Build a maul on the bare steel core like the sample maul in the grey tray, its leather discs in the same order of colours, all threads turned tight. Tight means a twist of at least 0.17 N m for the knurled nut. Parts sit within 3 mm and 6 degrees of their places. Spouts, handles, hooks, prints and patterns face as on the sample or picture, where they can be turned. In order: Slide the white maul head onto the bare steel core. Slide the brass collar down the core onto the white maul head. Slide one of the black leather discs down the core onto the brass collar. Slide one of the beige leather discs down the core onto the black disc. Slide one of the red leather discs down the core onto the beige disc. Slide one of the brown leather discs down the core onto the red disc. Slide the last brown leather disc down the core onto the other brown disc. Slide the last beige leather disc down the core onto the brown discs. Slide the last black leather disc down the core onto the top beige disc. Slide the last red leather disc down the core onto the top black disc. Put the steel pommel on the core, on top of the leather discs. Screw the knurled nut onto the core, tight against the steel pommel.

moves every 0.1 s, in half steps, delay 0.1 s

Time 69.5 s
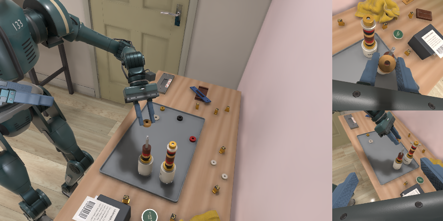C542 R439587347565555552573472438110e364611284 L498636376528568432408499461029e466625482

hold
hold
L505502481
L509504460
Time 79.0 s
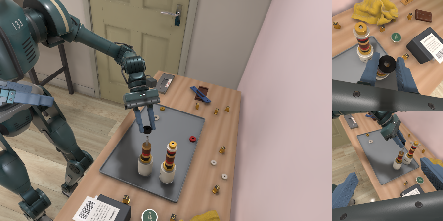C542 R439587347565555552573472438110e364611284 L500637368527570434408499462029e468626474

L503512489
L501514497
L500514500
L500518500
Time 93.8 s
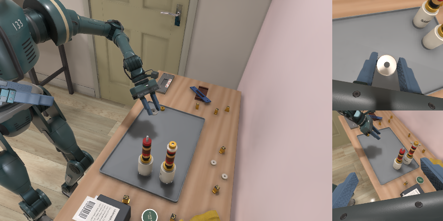C542 R439587347565555552573472438110e364611284 L505659417546573451427500431035e448614513

L484446403498524501500
L486446402498524501500
L484446403500524500500
L485450409500524500500
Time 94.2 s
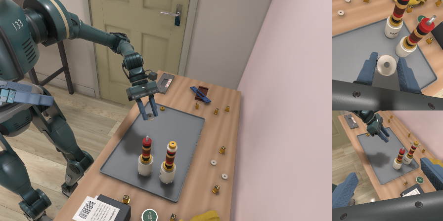C542 R439587347565555552573472438110e364611284 L501648396536573443416500446035e458623498

L486454416498522501500
L491464436498516501500
L494476457500510500500
L495488480
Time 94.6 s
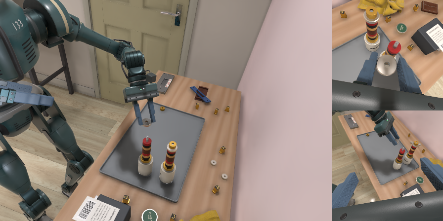C542 R439587347565555552573472438110e364611284 L498638379527573438408500460035e466625481

hold
hold
hold
L505500481
L509500460498500501500
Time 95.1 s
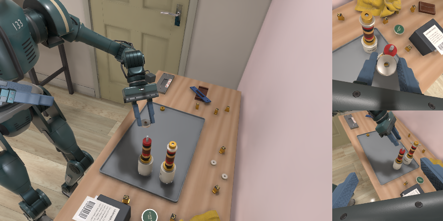C542 R439587347565555552573472438110e364611284 L498636376526574437408500462035e467625479

L512502449
L511504455497500499500
L506506471
L502510487
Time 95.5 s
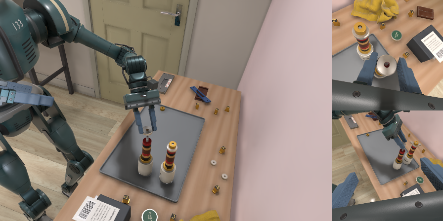C542 R439587347565555552573472438110e364611284 L500637367525573437408499462035e469626470

L502512499
L500514500
L500520500
L500524500
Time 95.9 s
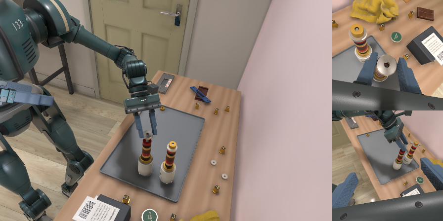C542 R439587347565555552573472438110e364611284 L500639366526573436408499462035e469627469

L500524500
L501522502
L501514502
hold
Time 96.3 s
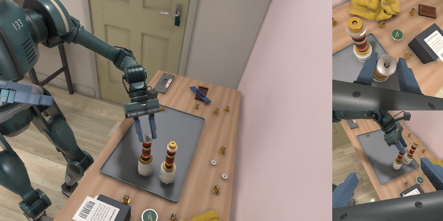C542 R439587347565555552573472438110e364611284 L500644365526573436408499462035e467629470

hold
R514518504501502502473 L500500500501500502512
R527540507504504502500 L499500503500500500522
R544562512505506504500 L492494518
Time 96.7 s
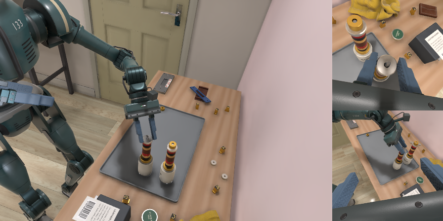C542 R439588347565555552573472438110e364612284 L500645366526573436408499462035e467629470

R554578518505506504500 L483488539
R560586521506508506500 L482488561499494503489
R562592520506508506500 L486496572501488506500
R563592517506508506500 L495506567501480511500
